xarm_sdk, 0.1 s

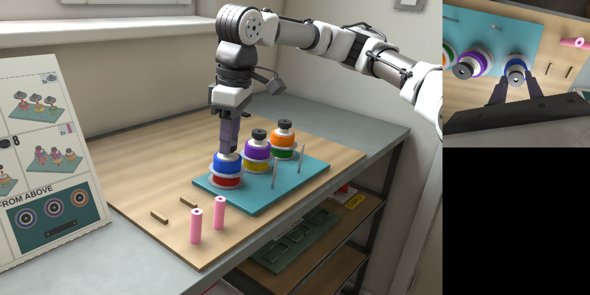R 612 149 106, 0 0 -100, -39 92 0, 37. Base. Camera 185 676 404, 59 -70 -41, -74 -67 7
arm.set_servo_cartesian([612.1, 149.0, 106.0, 179.9, 0.1, -157.2])
arm.set_gripper_position(286)
base.move(0.0, 0.0, 0.0)

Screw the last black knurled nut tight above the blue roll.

arm.set_servo_cartesian([612.1, 149.0, 106.0, 179.9, 0.1, -139.7])
arm.set_gripper_position(170)
base.move(-0.1, -0.1, 0.0)
